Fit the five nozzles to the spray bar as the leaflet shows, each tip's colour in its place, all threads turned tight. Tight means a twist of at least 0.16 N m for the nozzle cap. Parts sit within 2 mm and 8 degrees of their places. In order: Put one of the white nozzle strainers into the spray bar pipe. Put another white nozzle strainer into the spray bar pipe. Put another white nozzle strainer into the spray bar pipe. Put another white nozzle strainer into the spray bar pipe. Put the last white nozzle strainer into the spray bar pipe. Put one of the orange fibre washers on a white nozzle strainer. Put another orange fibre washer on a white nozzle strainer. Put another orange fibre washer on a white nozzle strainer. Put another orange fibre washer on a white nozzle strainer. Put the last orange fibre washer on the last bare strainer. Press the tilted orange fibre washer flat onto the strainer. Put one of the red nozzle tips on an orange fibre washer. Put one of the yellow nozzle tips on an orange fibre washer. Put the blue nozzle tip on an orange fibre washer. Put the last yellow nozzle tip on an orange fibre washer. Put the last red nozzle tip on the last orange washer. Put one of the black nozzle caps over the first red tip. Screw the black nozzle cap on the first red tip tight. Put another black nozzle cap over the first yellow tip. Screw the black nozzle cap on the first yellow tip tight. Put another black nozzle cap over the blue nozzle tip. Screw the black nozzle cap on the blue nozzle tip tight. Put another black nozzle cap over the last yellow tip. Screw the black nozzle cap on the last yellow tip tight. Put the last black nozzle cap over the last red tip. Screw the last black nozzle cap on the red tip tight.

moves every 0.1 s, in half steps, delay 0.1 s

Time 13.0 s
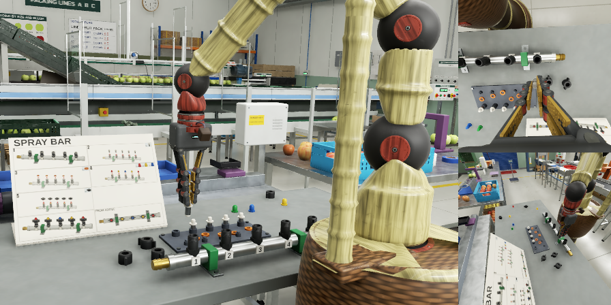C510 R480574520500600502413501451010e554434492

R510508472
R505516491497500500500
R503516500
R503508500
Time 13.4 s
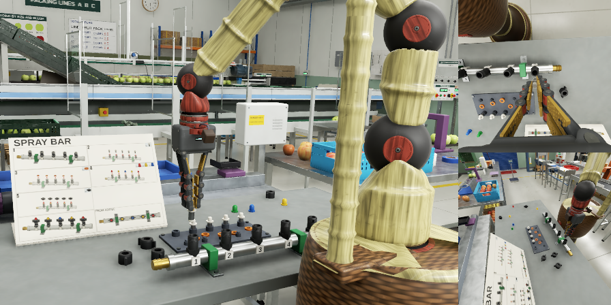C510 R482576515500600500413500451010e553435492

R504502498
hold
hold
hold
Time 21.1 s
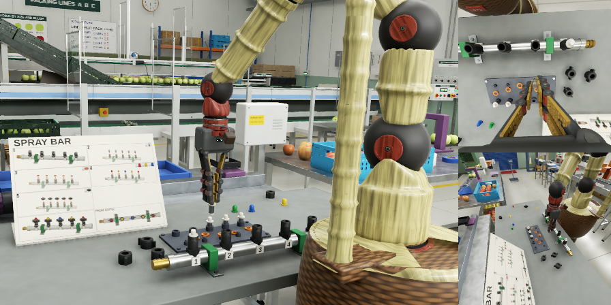C510 R495578539500600501413500451010e560434497

R534478430
R525494451
R515510476
R505518494
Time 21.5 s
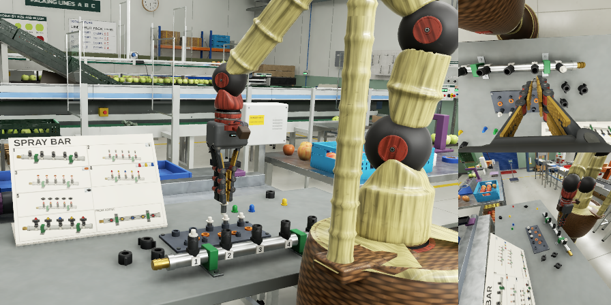C510 R502575526500600501413500451010e566431492

R503516500
R503508497
hold
R504496498
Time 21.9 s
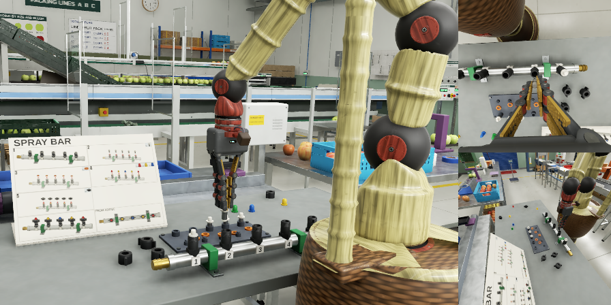C510 R501578525501600500413500451010e564432492

hold
hold
hold
hold
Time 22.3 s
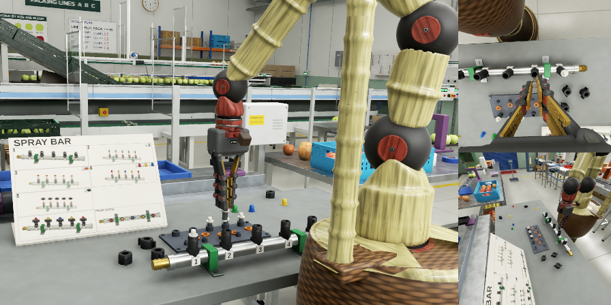C510 R502578525500600500413500451010e564432493

hold
R505502494
R508506491
R509510489
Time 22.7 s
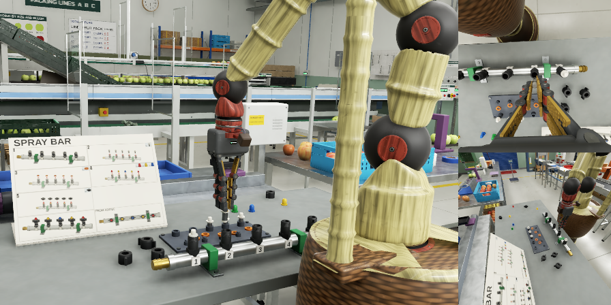C510 R502579524500600500413500451010e564432492

R510512490
R508512494
R505510497
R503508497
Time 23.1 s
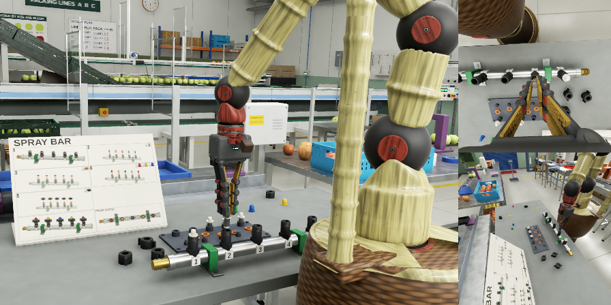C510 R503582523500600500413500451010e563433493

R504510498
R503516500
R503522500
R503522500
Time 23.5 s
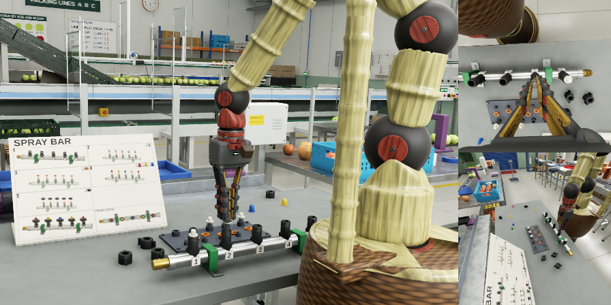C510 R503586523501600500413500451010e560435494

R504520498
R504516498
R503510500
hold
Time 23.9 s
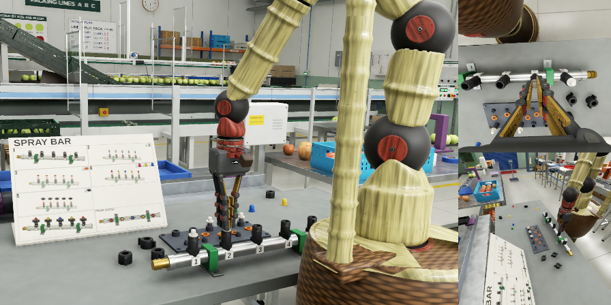C510 R503590523500600500413500451010e557436496

R503502500499500502504
hold
hold
hold
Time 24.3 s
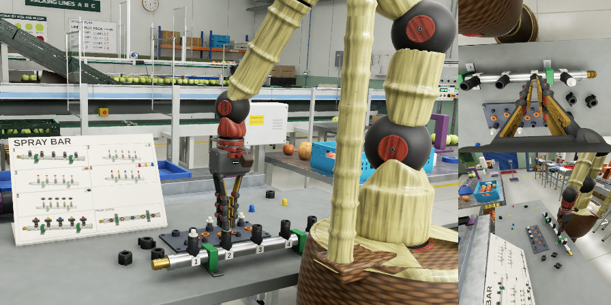C510 R503590523500600500413500451010e557436496

hold
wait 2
R504500498500500500510
R504500498500500500509
hold
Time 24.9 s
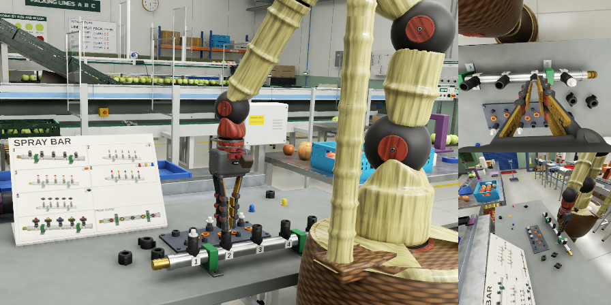C510 R503590523500600500413500451020e557436496

R503496500
hold
hold
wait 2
R501482498
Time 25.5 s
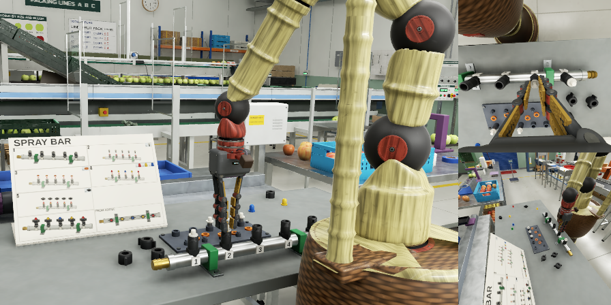C510 R503590523500600500413500451019e557436496

R502468501502500501503
R498460522
R495462545
R487476577
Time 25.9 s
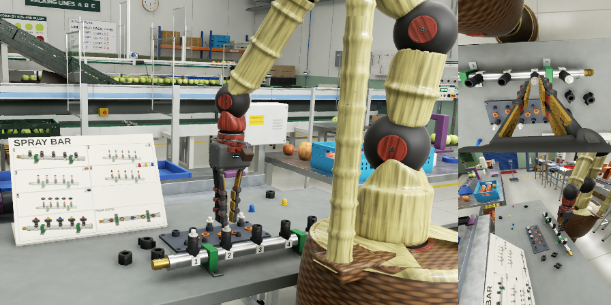C510 R502584526499600500413499451019e561434495

R480490597
R480502607
R480508607501500498500
R481512606
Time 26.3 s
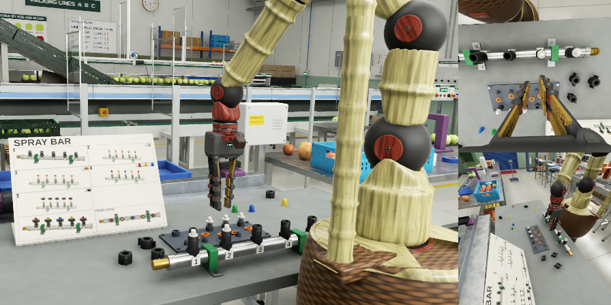C510 R498583547500600499413499451022e554438506

R481514606
R482520604
R482524601
R486526581
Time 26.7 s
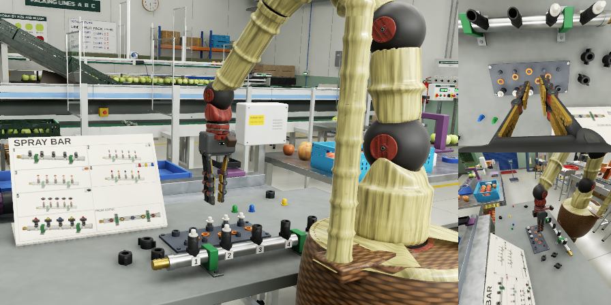C510 R493587569500600499413500451022e546445521

R489526558
R496528527
R501526506
R503520497
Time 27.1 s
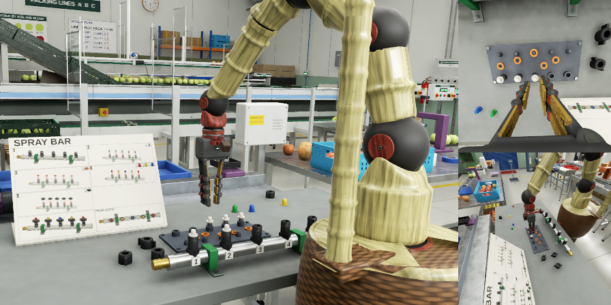C510 R491593580500600499413500451022e542450527

R503512497
R503506500
R503500500
hold
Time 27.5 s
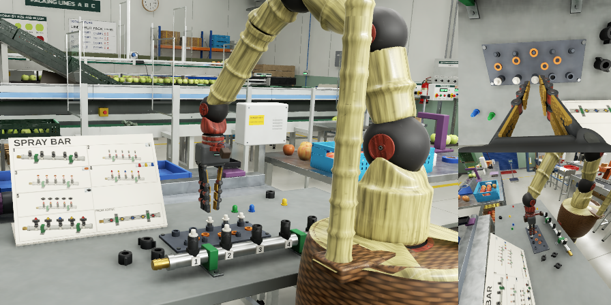C510 R491596580500600500413500451022e542451528

hold
R501506498
R501518498
R501528498
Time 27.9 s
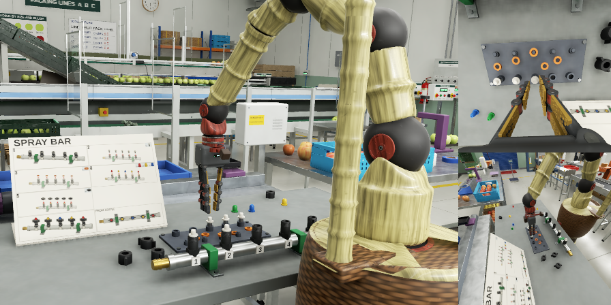C510 R491598580500600500413500451022e541453528

R503530500500500500485
R504522498
R504508498
R503498500
